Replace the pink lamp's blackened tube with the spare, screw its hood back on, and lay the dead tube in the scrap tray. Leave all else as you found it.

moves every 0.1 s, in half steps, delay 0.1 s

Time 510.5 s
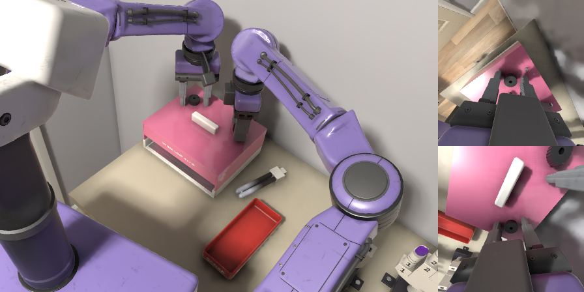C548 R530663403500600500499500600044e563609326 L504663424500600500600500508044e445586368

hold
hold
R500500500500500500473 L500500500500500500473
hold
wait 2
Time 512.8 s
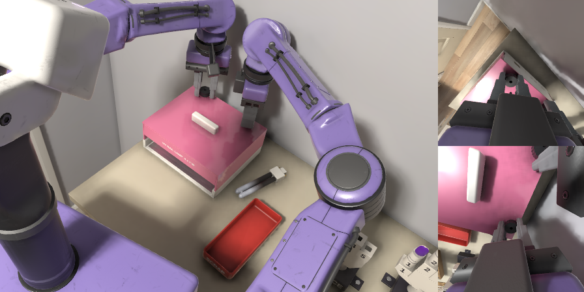C548 R536663411500600500522500597025e559610331 L510662431500600500599500484025e449594375

R500506500500636500500 L499506502500636500500
R500506500500644500500 L499506502500642500500
R500504500500646500500e476466494 L500506500500646500500
R500504500500646500500 L500506500500646500500
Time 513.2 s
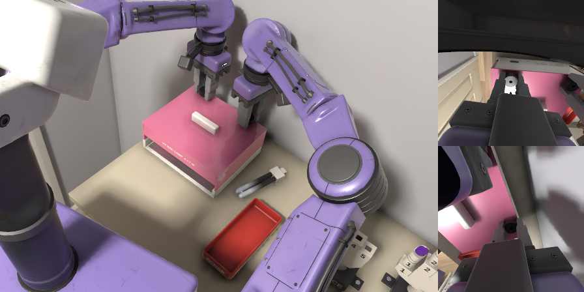C548 R535663411500600500581500558025e556605330 L510662431500600500564500423025e446595378

R500504500500646500500 L500506500500648500500
R500504500500646500500 L500504500500646500500e474518532
R500504500500646500500 L500504500500646500500
R500502500500646500500e464472499 L500504500500646500500
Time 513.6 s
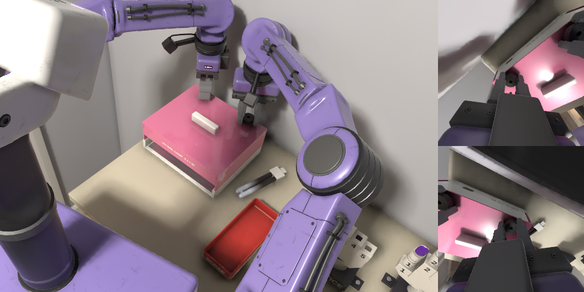C548 R535663411500600500598500483025e551599329 L510663431500600500490500401025e442597382

R500502500500646500500 L500504500500648500500
R500502500500648500500 L500504500500648500500
R500502500500646500500 L500504500500648500500
R500502500500622500500e466482500 L500502500500622500500
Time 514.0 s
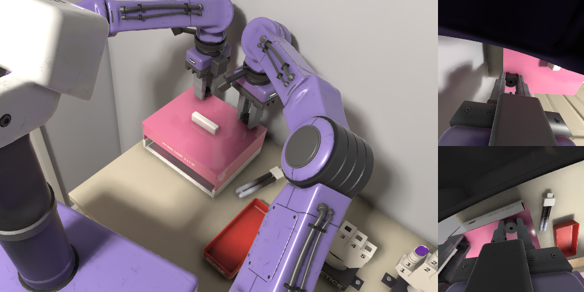C548 R535663411500600500556500417025e545594329 L510663431500600500421500438025e439600387

R500502500500580500500 L498502499500580500500
hold
hold
hold
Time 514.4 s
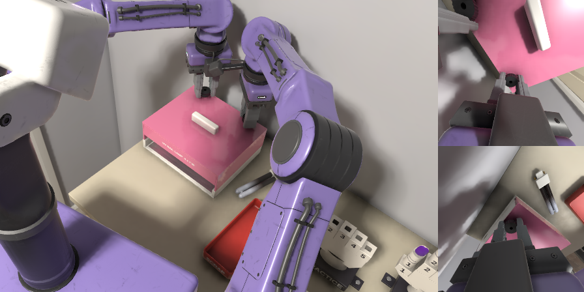C548 R535663411500600500515500401025e541592329 L510663431500600500403500477025e438602389

hold
L500500500
hold
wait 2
R500502500500450500511 L498502499500454500512
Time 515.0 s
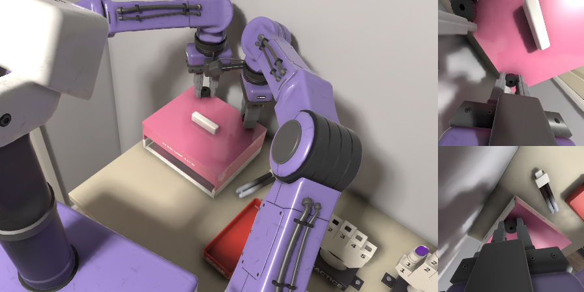C548 R535663411500600500514500401025e541592329 L510663431500600500402500478025e438602389

R500502500500404500500 L498502499500406500500
R500500500500364500500e543524500 L498502499500366500500
R503498499500350500500 L500500500500350500500
R500498500500344500500 L500498500500344500500
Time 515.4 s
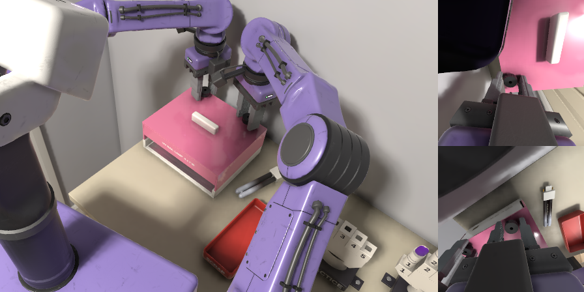C548 R535663411500600500559500419036e544593329 L510663431500600500424500436037e439600387

R500498500500344500500 L500498500500344500500
R500498500500344500500e541536504 L500498500500344500500
R500500500500344500500 L500498500500344500500
R502500501500344500500 L500500500500344500500
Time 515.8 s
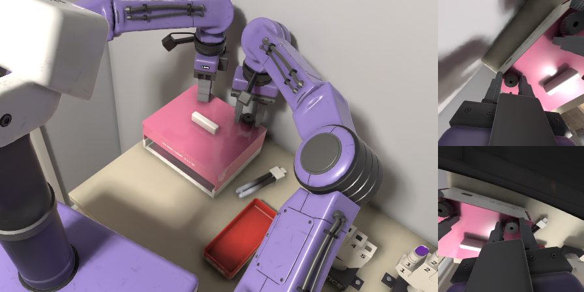C548 R535663411500600500600500492036e550598329 L510663431500600500498500400037e442597382

R500500500500344500500e535540507 L500498500500344500500
R500500500500344500500 L500498500500344500500
R500500500500344500500 L500498500500344500500
R500500500500344500500e526546507 L500500500500344500500
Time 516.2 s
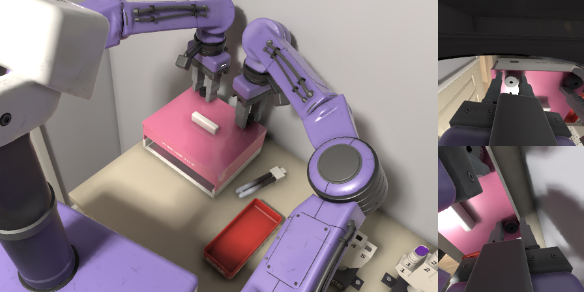C548 R535663411500600500571500570036e556604330 L510663431500600500575500433037e446595378

R500500500500352500500 L500500500500352500500
R500500500500392500500 L500500500500392500500
R500500500500438500500 L500498500500438500500
hold
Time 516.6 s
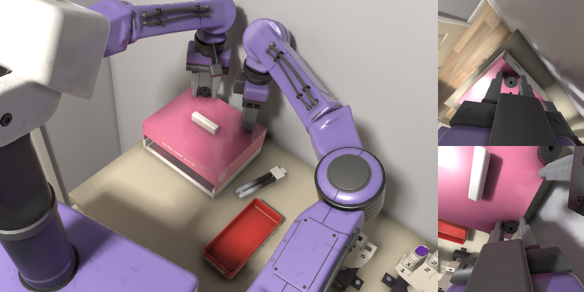C548 R535663411500600500506500600036e560611331 L510663431500600500600500501037e450594374

L498500499500492500500
L500500500
hold
hold
hold
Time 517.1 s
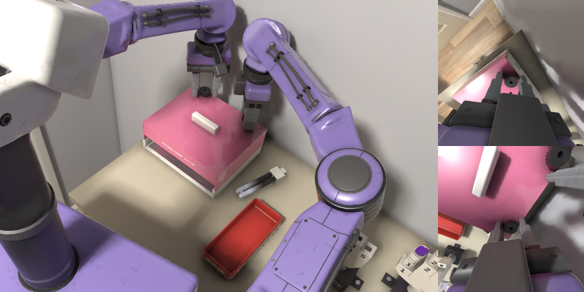C548 R535663411500600500499500600036e560612331 L510663431500600500600500508037e451594373

R500500500500548500480 L498500499500548500480
R500500500500596500500e489474494 L498500499500596500500e477500522
R500500500500634500500 L500500500500634500500
R500500500500650500500e479462493 L499500502500650500500
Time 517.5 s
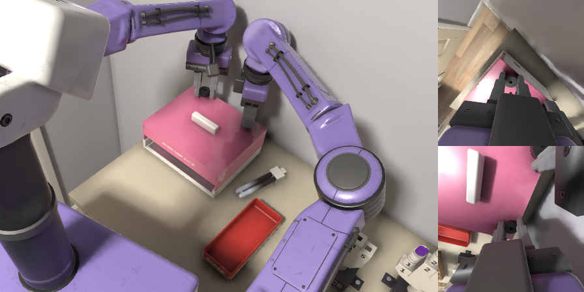C548 R535663411499600500528500596026e559610331 L510663431500600500598500479026e450594374

R500500500500654500500 L499500502500656500500
R500500500500656500500e473462495 L500500500500656500500
R500500500498656499500 L500500500500656500500
R500500500498656499500 L500500500500656500500
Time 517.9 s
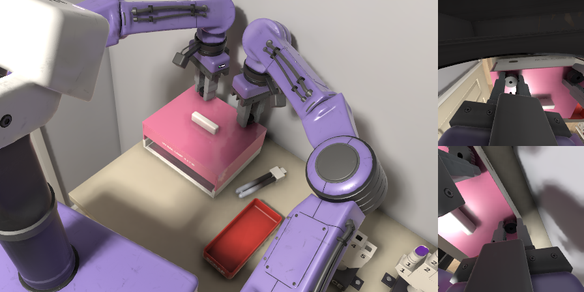C548 R535663411499600500590500544026e556604329 L510663431500600500550500413026e445595379

R500500500500656500500e463464497 L500500500500656500500
R500500500500656500500 L500500500500656500500
R500500500500656500500e462470498 L500500500500656500500
R500500500500658500500 L500500500500656500500
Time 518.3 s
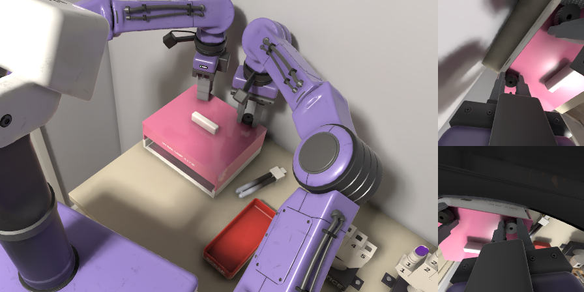C548 R535663411500600500592500461026e550598329 L510663431500600500467500406026e442598383

R500500500500658500500 L500500500500656500500
R500498500500650500500e457476500 L500500500500648500500
R500498500500608500500 L500500500500610500500
R500498500500562500500
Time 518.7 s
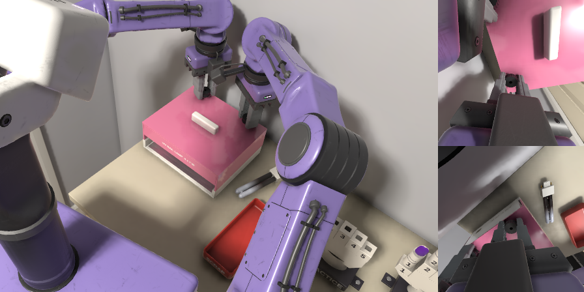C548 R535663411500600500532500405026e543593328 L510663431500600500408500461026e438601388

L500500500500526500500
hold
hold
hold
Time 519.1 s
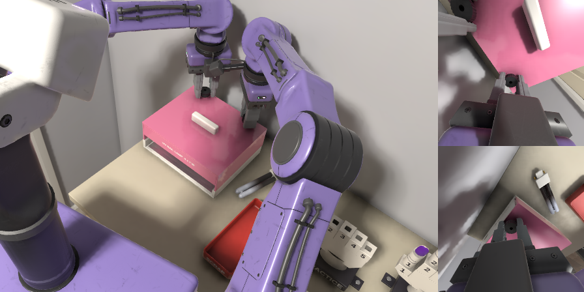C548 R535663411500600500514500401026e541592328 L510663431500600500402500479026e438602389

R500498500500452500511 L500500500500452500511
R500498500500404500500 L500500500500404500500
R500500500500364500500 L500500500500364500500
R501502498500350500500e546528502 L501500498500350500500e517480477
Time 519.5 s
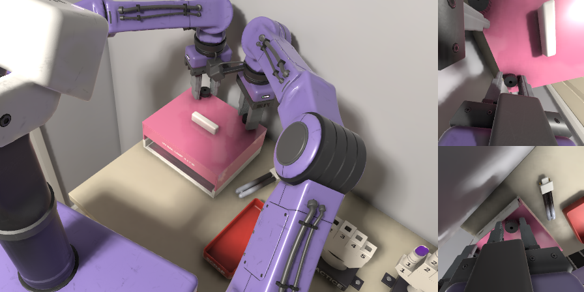C548 R535663411500600500542500409037e542593328 L510663431500600500412500452037e438601388

R501502498500346500500 L500498500500346500500
R500500500500344500500 L500500500500344500500
R500500500500344500500e541536504 L499500502500344500500
R500498500500344500500 L500500500500344500500
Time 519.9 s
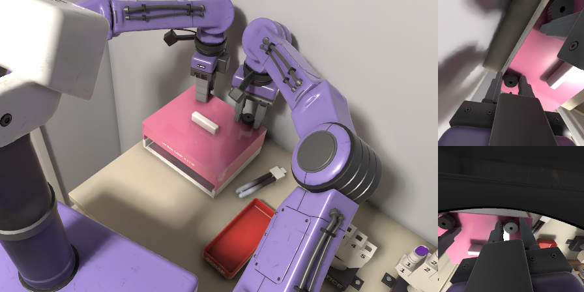C548 R535663411500600500596500471037e549597329 L510663431500600500477500403037e441598384

R501500498500344500500e538540504 L500498500500344500500
R500500500501344498500 L500498500500344500500
R500500500500344500500 L500498500500344500500
R500500500500344500500e526542507 L500500500500344500500
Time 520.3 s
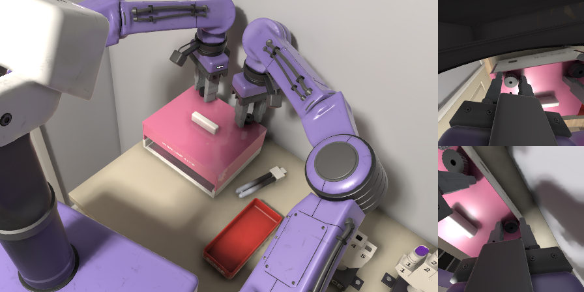C548 R535663411500600500585500553037e555603329 L510663431500600500559500419037e445595379

R500500500500344500500 L498500499500344500500
R500500500500352500500e524546506 L500500500500352500500
R502500501500392500500 L500500500500392500500
R500500500 L500500500500438500500
